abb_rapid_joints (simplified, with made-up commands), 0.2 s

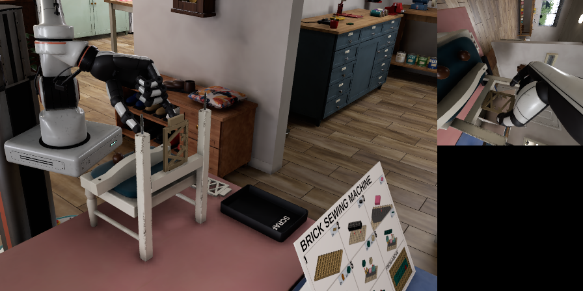R joints 50 -9 119 -93 -74 37, 531 -248 1071, 72 -32 -61, 41 91 0, 63, tips 21 9 177, 22 124 178, 9 62 106, -14 57 94, -30 56 85. Torso joints 410. Base. Camera 955 -1099 1460, -26 86 -44, 95 31 5
MoveAbsJ [50.3,-9.1,119.4,-92.6,-74.5,36.6], v10, fine, tool0;
g_MoveTo 63.2;
Set_thumb [21.2,8.5,176.6];
Set_index [21.6,123.9,178.4];
Set_middle [9.0,62.2,105.5];
Set_ring [-14.2,57.2,93.9];
Set_little [-30.2,55.9,84.5];
Set_torso [410.4];
Set_base [0.0,0.0,0.0];

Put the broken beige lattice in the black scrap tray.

MoveAbsJ [51.4,-8.0,119.5,-89.2,-77.7,32.0], v80, fine, tool0;
g_MoveTo 63.1;
Set_thumb [21.2,8.6,176.6];
Set_index [21.6,124.0,178.4];
Set_middle [8.9,62.2,105.0];
Set_ring [-14.2,57.2,94.1];
Set_little [-29.7,55.8,84.0];
